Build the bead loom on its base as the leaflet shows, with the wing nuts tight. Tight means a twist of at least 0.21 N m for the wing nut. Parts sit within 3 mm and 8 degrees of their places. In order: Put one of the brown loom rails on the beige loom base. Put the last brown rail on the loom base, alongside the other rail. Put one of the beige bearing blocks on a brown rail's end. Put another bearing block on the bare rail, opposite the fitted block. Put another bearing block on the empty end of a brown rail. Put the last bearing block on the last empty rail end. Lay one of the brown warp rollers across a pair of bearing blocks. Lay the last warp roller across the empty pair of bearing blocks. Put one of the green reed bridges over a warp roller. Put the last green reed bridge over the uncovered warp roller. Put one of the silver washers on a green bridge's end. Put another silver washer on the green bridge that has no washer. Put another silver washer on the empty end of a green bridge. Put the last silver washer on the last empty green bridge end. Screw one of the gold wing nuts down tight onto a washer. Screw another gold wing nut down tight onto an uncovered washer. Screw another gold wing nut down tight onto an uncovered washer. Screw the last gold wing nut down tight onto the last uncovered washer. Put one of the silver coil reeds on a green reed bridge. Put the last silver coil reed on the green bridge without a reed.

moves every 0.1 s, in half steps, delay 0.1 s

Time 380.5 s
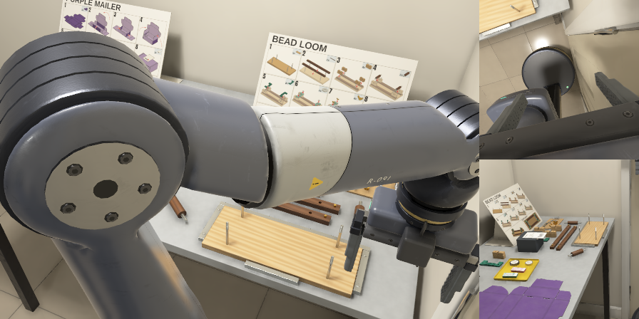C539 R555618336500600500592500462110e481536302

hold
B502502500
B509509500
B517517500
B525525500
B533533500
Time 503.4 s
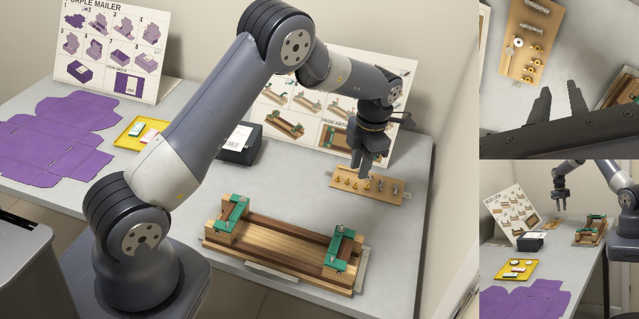C539 R579670452500600500521500402028e517568409

R542526605502570500500
R533542581500558498500
R523552554500544498500
R512552527502528498500
R505542510502516498500
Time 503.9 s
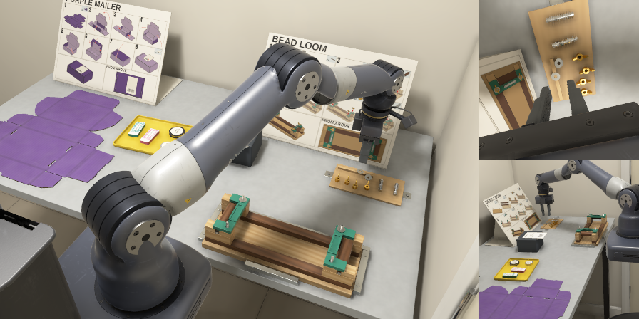C539 R588681475500600499467499406028e525593424

R500524502502508500500
R500510498
hold
hold
hold
hold
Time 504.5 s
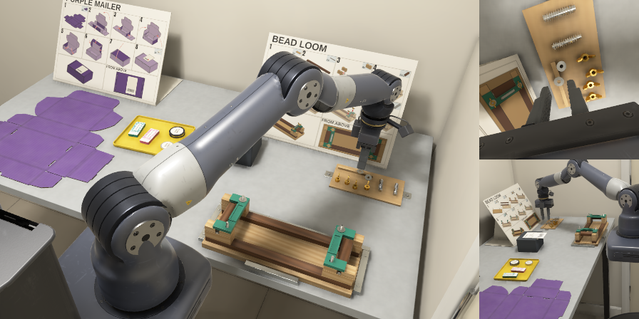C539 R588686476500600500462500407028e527597425

hold
R498496498
hold
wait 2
R498512500
R498526500
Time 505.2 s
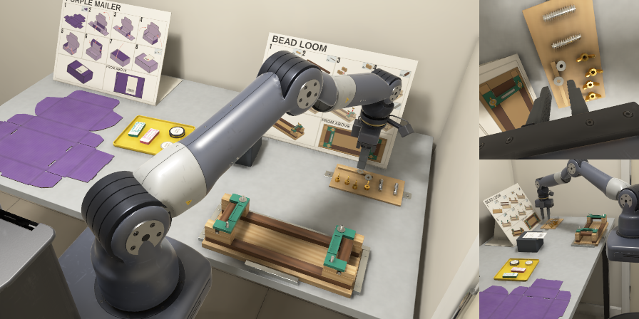C539 R588686476500600500462500407028e527597425

R500530500
R500526498
R498520498
R498512498
hold
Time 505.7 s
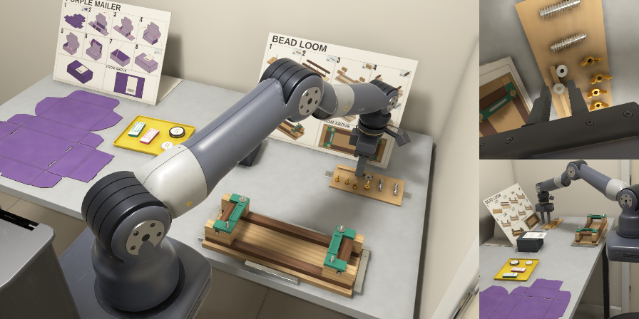C539 R588693476500600500462500407028e528601426

R500500498500500500472
hold
hold
hold
R498496498
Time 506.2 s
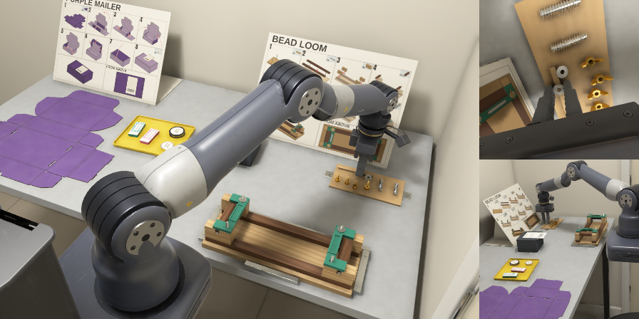C539 R588693476500600500462500407017e528602426

R498476498500498500500
R498450496500492498500
R492424483500482500500
R485412465500470500500
R474414438500460500500
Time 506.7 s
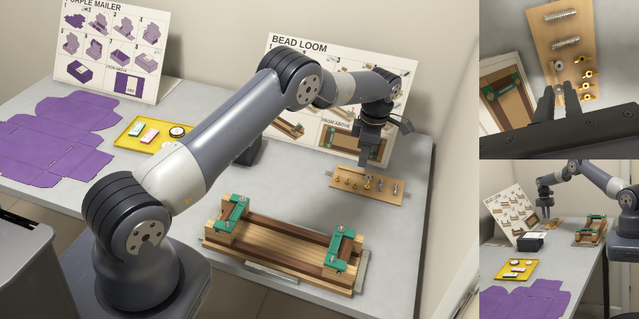C539 R587681473500600500472500404017e526594424

R462426415500452502500
R456446395500446502500
R454466386498440500500
R451482382498438500500
R449492380498438502500
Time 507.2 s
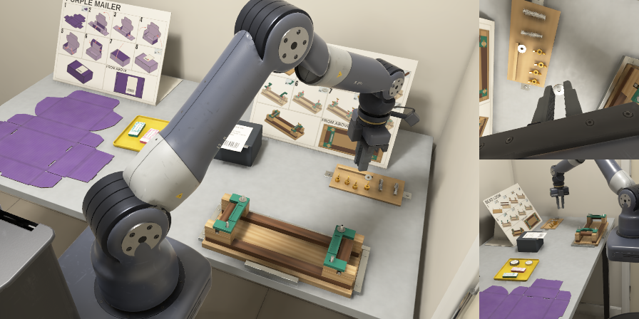C539 R577666448501600500522500402017e516567409

R451498382500438502500
R451498380500436502500
R451498380498438500500
R451500382498442500500
R452500388500448500500
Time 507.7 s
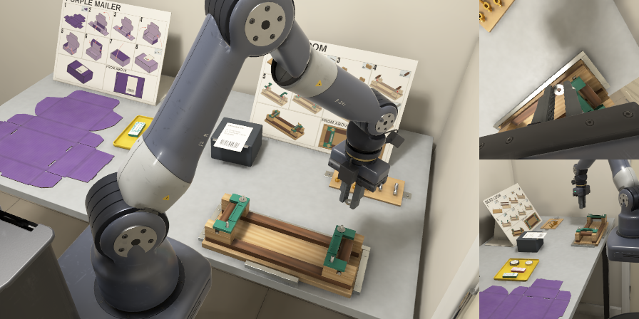C539 R563666415500600500572500431017e506552392

R457500399500456500500
R466506415498466500500
R474516434498476502500
R484524459498484502500
R492526483500490500500
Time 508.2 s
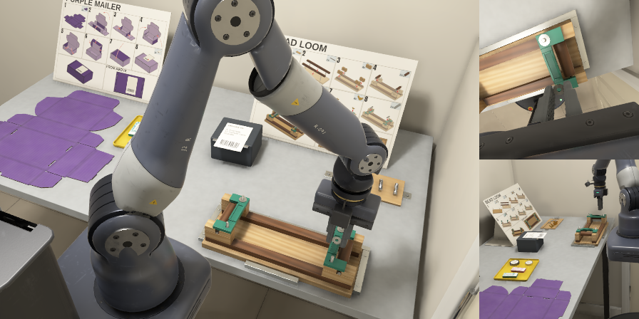C539 R554668392500600501591501458017e499546380

R495518494
hold
hold
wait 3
R502500502
hold
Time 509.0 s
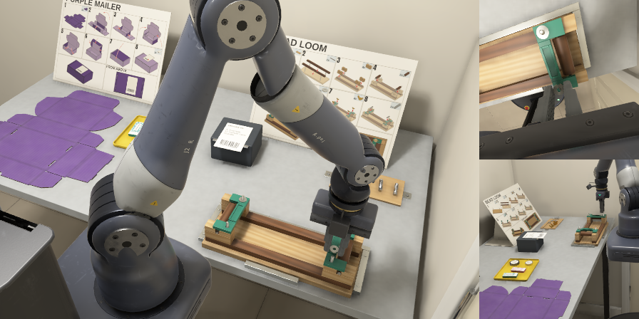C539 R553671391500600500592500461017e501547380

hold
hold
R498502498
R497506494
R497506492
R495506492
